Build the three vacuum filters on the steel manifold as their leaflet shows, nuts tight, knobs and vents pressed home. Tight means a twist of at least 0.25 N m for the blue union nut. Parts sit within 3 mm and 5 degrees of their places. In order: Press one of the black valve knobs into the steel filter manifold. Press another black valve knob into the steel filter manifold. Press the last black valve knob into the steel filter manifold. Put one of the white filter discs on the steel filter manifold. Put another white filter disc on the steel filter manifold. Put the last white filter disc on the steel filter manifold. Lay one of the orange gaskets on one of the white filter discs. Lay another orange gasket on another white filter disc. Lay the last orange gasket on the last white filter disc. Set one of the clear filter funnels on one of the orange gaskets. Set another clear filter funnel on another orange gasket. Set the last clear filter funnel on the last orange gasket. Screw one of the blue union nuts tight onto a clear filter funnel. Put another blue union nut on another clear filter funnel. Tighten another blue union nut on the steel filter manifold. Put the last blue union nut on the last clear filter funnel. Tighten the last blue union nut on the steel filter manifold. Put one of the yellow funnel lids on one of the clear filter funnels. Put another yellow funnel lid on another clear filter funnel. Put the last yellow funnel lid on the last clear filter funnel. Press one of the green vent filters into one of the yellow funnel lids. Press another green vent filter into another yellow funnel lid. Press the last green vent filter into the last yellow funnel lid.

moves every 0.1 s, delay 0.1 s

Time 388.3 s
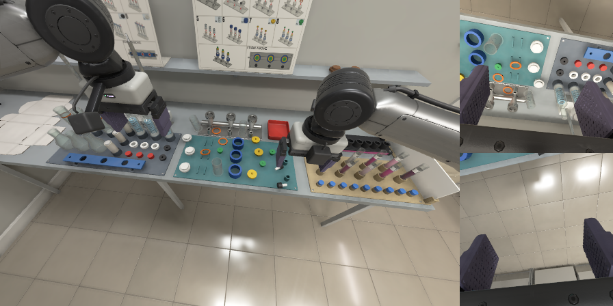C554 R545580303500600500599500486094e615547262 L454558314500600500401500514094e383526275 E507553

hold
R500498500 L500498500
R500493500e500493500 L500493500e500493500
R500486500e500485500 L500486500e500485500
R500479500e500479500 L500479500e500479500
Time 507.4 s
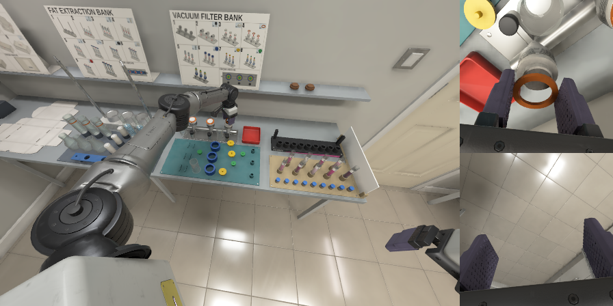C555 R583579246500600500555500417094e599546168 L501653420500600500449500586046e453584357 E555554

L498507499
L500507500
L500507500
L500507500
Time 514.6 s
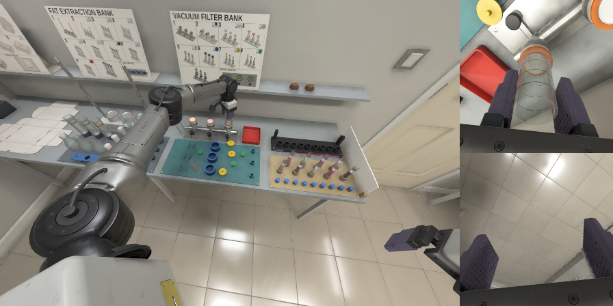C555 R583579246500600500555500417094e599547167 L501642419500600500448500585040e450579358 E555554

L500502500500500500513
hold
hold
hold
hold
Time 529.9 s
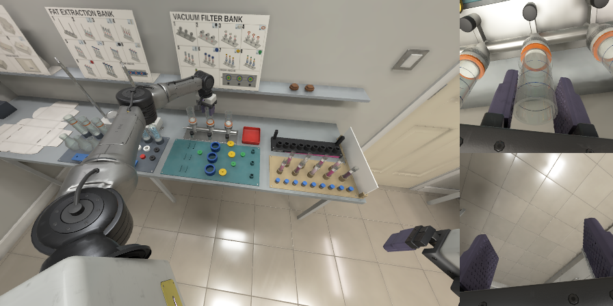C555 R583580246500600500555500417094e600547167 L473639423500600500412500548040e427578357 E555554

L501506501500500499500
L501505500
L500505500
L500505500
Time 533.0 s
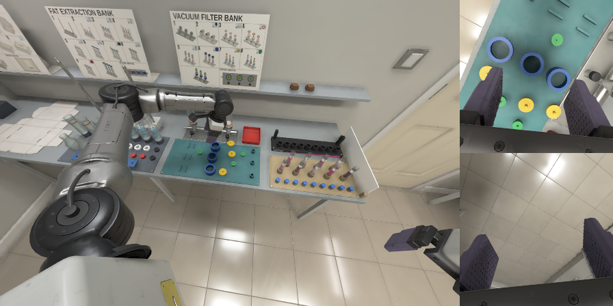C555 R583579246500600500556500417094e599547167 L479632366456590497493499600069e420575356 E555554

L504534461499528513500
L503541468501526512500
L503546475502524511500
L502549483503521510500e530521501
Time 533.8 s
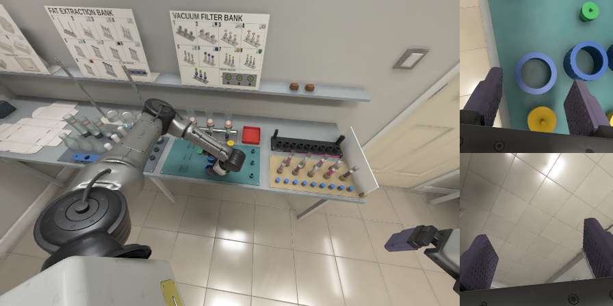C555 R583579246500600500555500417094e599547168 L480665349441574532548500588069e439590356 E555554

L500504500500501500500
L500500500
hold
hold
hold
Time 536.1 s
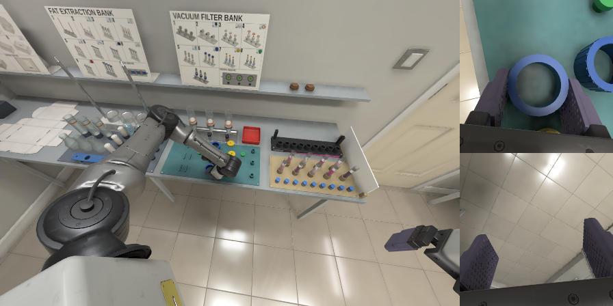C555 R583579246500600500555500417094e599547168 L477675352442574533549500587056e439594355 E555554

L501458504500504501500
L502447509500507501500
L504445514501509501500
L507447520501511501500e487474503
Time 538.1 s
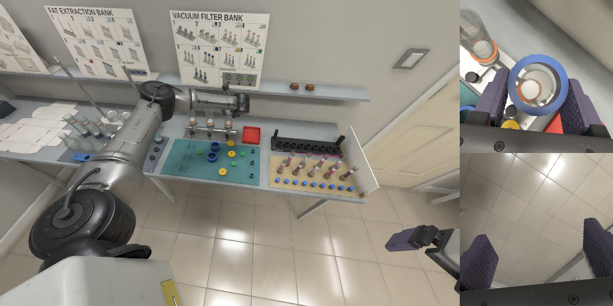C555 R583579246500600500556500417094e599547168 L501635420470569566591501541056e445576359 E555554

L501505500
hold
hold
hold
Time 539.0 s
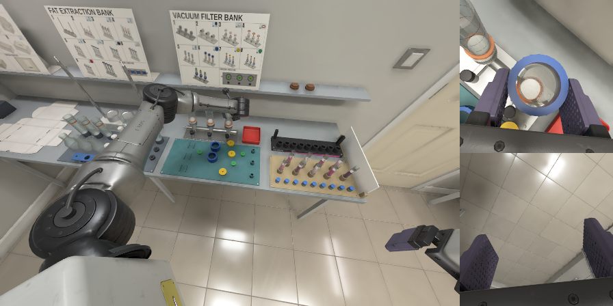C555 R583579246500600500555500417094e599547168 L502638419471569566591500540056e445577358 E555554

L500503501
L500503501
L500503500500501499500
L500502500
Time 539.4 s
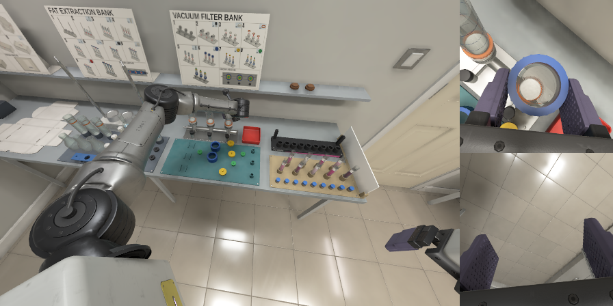C555 R583579246500600500555500417094e599547167 L502639420471569566592500540056e446577358 E555554

hold
hold
L500500500
L500502500
L500508499498500499500
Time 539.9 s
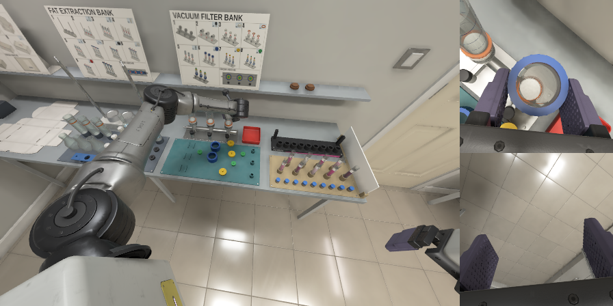C555 R583579246500600500555500417094e599547168 L502639420472570566592499540056e445578358 E555554

L500515499496500498500
L500522499495500498500
L501526500
L501524500
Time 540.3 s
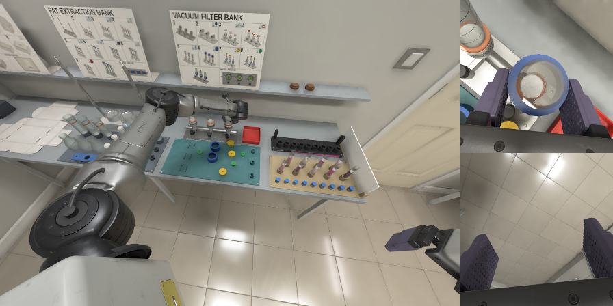C555 R583579246500600500555500417094e599547168 L502646419473573562592500540056e447581358 E555554

L500519499499500500500
L499515500
L499513500
L500512500
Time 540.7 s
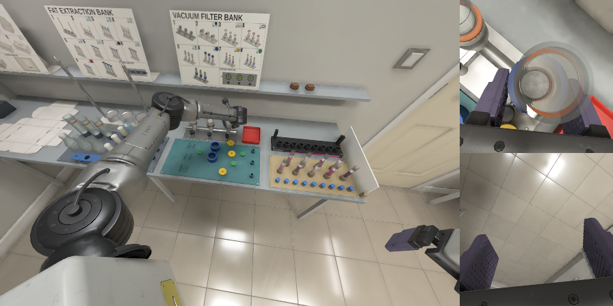C555 R583579246500600500555500417094e599547168 L502654419473574561592500540056e449584357 E555554

L501509500
L501505500
L501503500
hold
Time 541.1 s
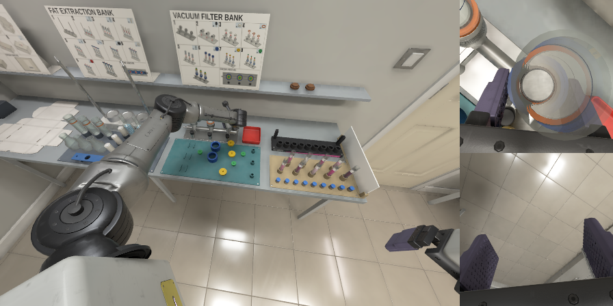C555 R583579246500600500556500417094e600547167 L502657419473574562592500540056e450585357 E555554

hold
L501503500500500500510
L501503500500500500503
L501503500502501500500
L501503500505501502500
L501503500509500504500e509501499
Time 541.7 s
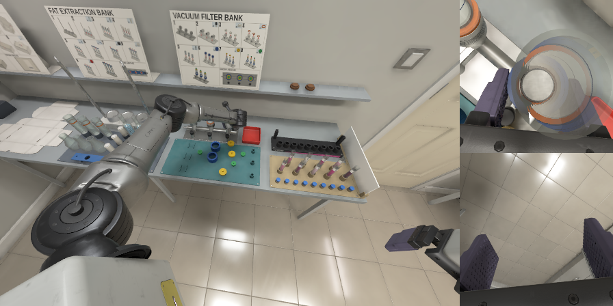C555 R583579246500600500555500417094e599547167 L502657419473573563592499540059e450586357 E555554

L500501500512500505500
L500500501514500506500
L500501500514500507500
L500501500513500506500
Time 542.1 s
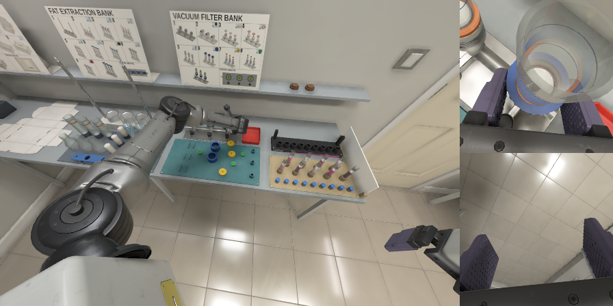C555 R583579246500600500555500417094e599547167 L502658419468558575592500540059e455588356 E555554

L500501500512501505500
L501501500509500504500
L505502499
L503501506
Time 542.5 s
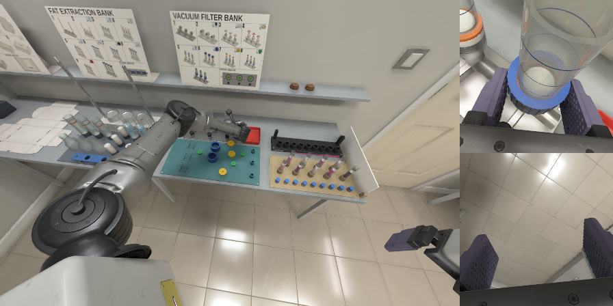C555 R583579246500600500555500417094e599547168 L502659419464544582592500540060e458591355 E555554

L496501519
L491500523
L490499512
L495499494
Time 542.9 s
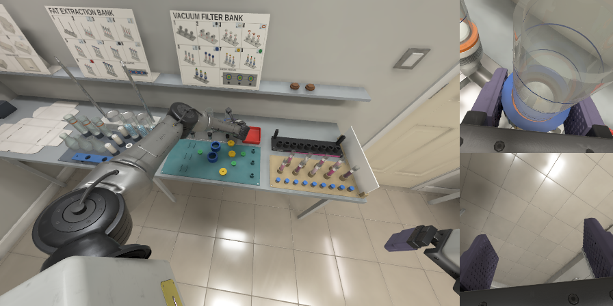C555 R583579246500600500555500417094e600547167 L499659425464544582592500540059e458592355 E555554

L504500477
L510501476
L511501488
L505501507500500500500
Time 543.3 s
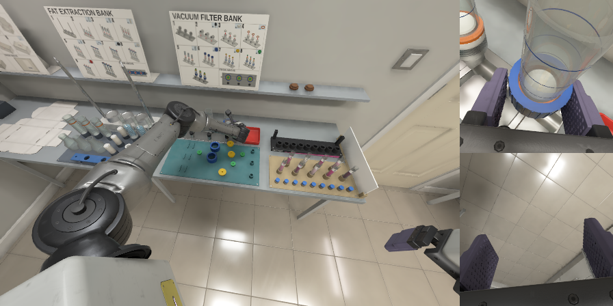C555 R583579246500600500555500417094e599547167 L501659419465544583592500540059e456591355 E555554

L497500524
L490499525
L490499512e494496502
L495499493
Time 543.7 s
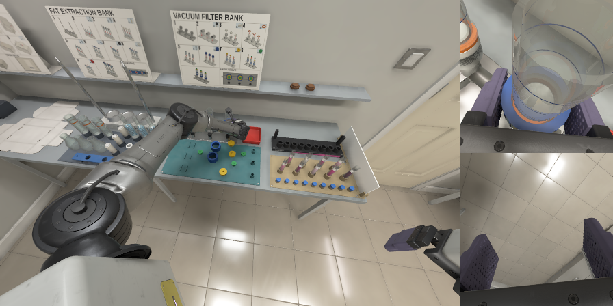C555 R583579246500600500555500417094e600547167 L499659425464544582592500540059e458592355 E555554

L504501477
L510501476
L511501488
L506501507
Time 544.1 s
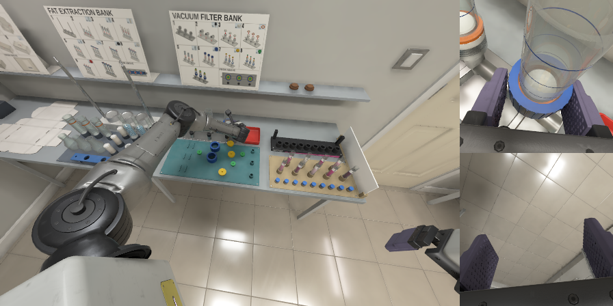C555 R583579246500600500556500417094e599547168 L502659418465544583592500539059e457591355 E555554

L496500523
L490499525
L489499512
L495499494
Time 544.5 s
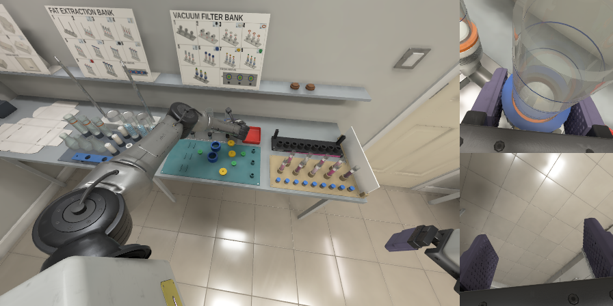C555 R583579246500600500556500417094e599547167 L499659426464544582592500540059e457591355 E555554

L504501477
L510501476
L512501487
L506501506e511500498
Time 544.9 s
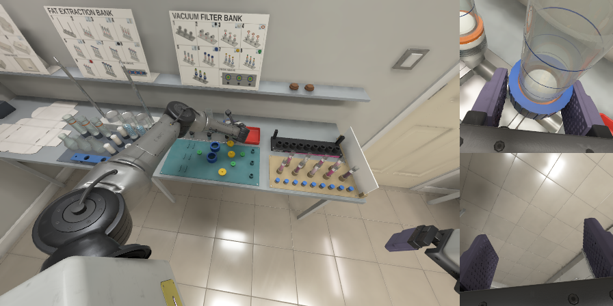C555 R583579246500600500555500417094e599547168 L502659419465544583592500539059e457591355 E555554

L496500523
L490499525
L489499513
L495499494
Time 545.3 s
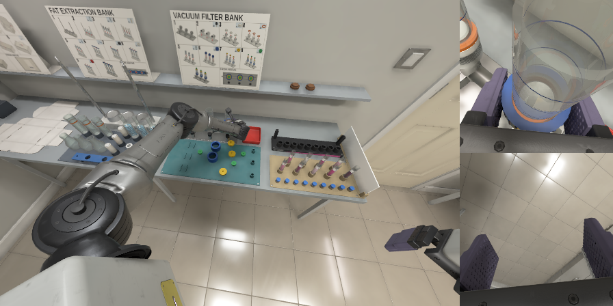C555 R583579246500600500555500417094e599547167 L499660425464544582592500540059e458591355 E555554

L504501477
L510501476
L511501487
L506501506
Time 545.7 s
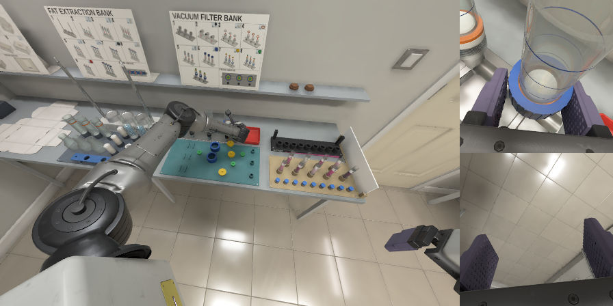C555 R583579246500600500555500417094e599547168 L502659419465544583592500539059e457591355 E555554

L496500523
L490499525
L489499513
L495500494
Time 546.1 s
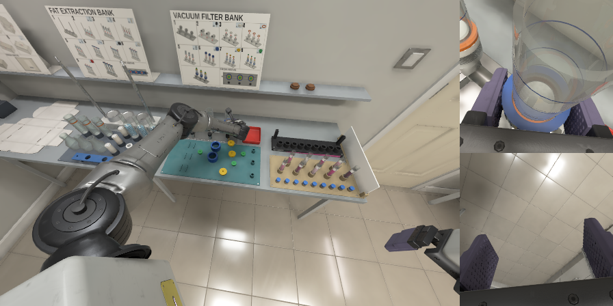C555 R583579246500600500555500417094e599547167 L499660425464544582592500540059e457592355 E555554

L504501477e496494502
L510501475
L511501487
L505501507
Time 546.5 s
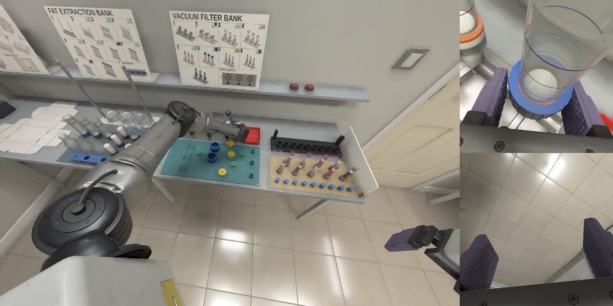C555 R583579246500600500555500417094e599547168 L502660418465544583592500539059e458591355 E555554

L496500524
L490499525
L489499512
L495500493
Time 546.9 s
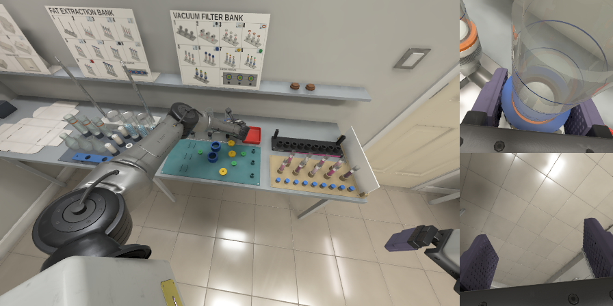C555 R583579246500600500555500417094e599547167 L499660426464544582592500540059e458592355 E555554

L504501477
L510501476
L511501488
L505501507
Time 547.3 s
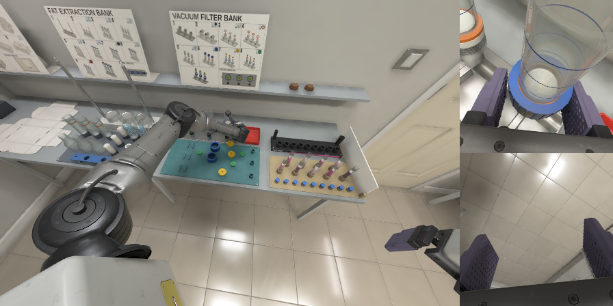C555 R583579246500600500555500417094e599547168 L502660419465544583592500539059e457591355 E555554

L496499524
L490499525
L490499512
L496499493
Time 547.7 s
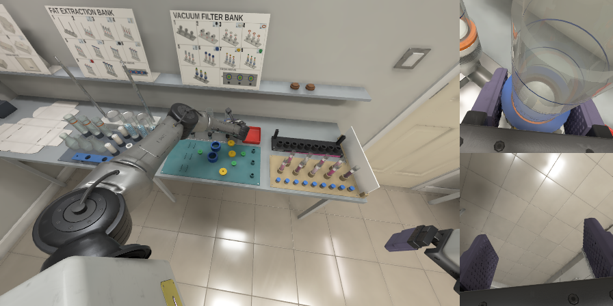C555 R583579246500600500555500417094e599547167 L499660426464544582592500540059e458592355 E555554

L504500477e495494502
L510501476e504496501
L511501488
L509501499
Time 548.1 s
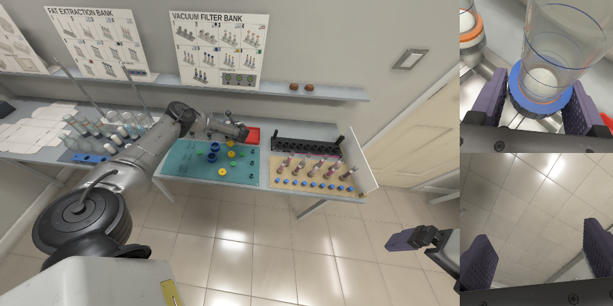C555 R583579246500600500555500417094e599547168 L502660418465544583592500540059e458591355 E555554

hold
hold
hold
L497499516
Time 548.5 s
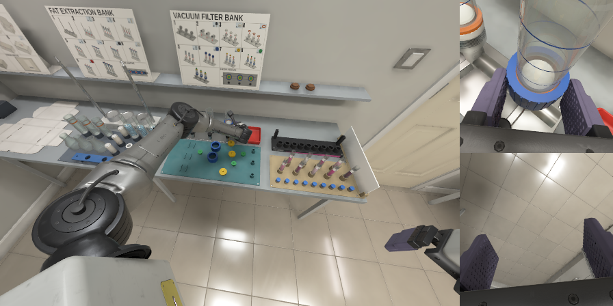C555 R583579246500600500555500417094e600547168 L503660419464544582592500540060e459591355 E555554

L491500527
L489499521
L492499503
L500500484
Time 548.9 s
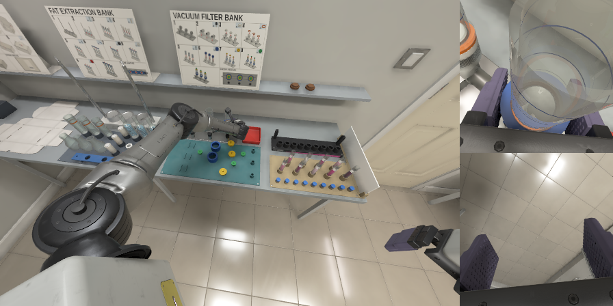C555 R583579246500600500556500417094e599547167 L499660425464544582592500540059e457592355 E555554

L508501474
L511501481
L509501497
L501500517
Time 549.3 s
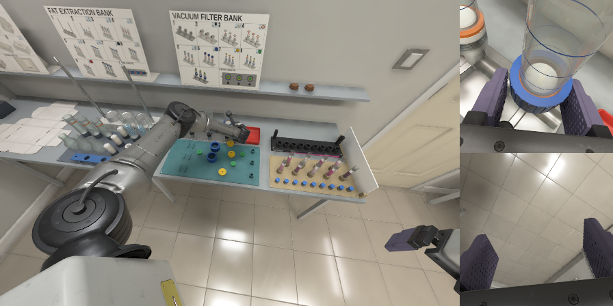C555 R583579246500600500555500417094e599547168 L502660418465544583592500539059e458592355 E555554

L492500527
L489499520
L491499503
L500500484
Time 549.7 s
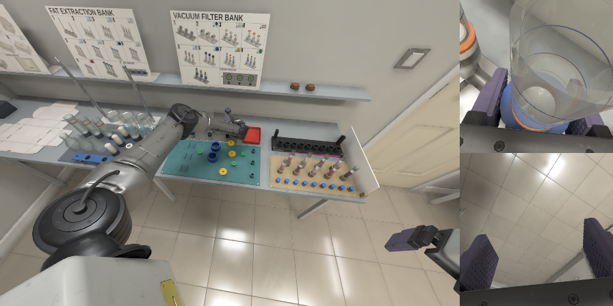C555 R583579246500600500555500417094e599547167 L499660426464544582592500540059e457592355 E555554

L508501474e499495501
L511501481
L509501497
L501500516
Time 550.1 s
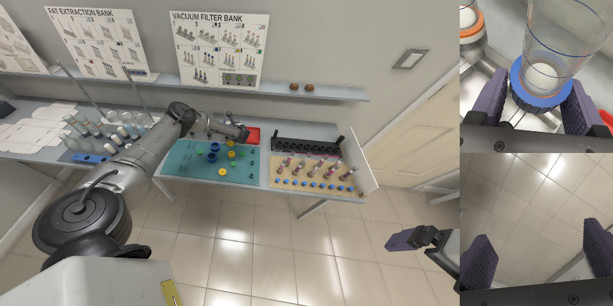C555 R583579246500600500555500417094e599547168 L502661418465544583592500540059e459592355 E555554

L492500526
L489499520
L491499503
L500500484
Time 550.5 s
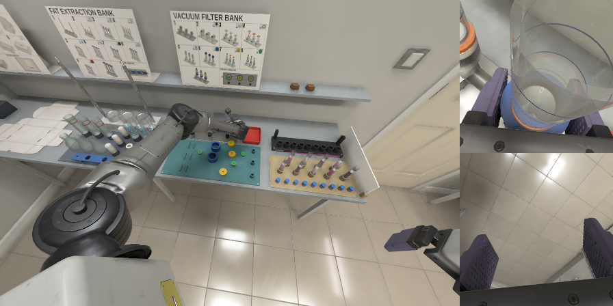C555 R583579246500600500555500417094e599547167 L499661425465544582592500540059e457592355 E555554

L507501475
L511502480
L510502494
L501501514
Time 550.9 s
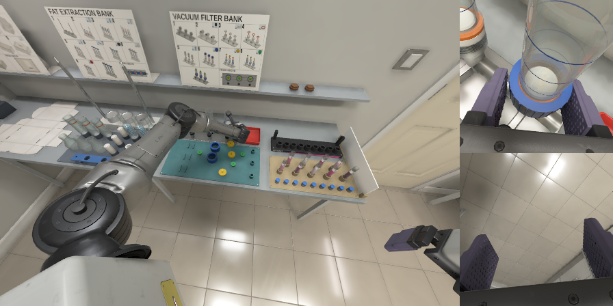C555 R583579246500600500555500417094e599547168 L502661419465544582592500540059e458592354 E555554

L492499527
L488498523
L490498506
L500500485e494493503
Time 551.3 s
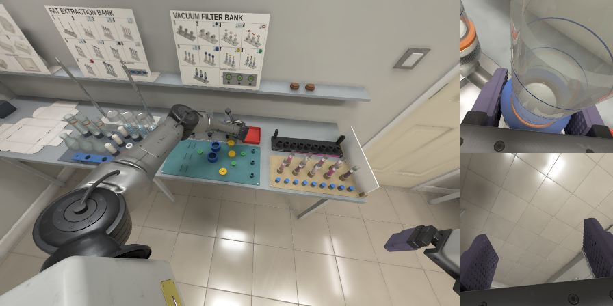C555 R583579246500600500555500417094e599547167 L499661425464544582592500540059e457593354 E555554

L506501476
L505502486
L500502504
L497502510
